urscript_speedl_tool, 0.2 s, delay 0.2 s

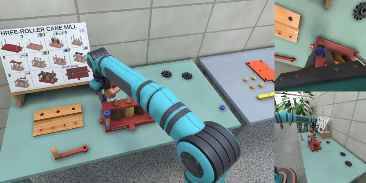R -142 729 669, 0 100 0, 65 0 76, 28. Camera 869, 3 72 69, 100 -4 0

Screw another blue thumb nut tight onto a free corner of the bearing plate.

speedl(in_tool([0.001, -0.001, 0.000, 0.00, 0.00, -1.21]), a=5)
rq_move(155)
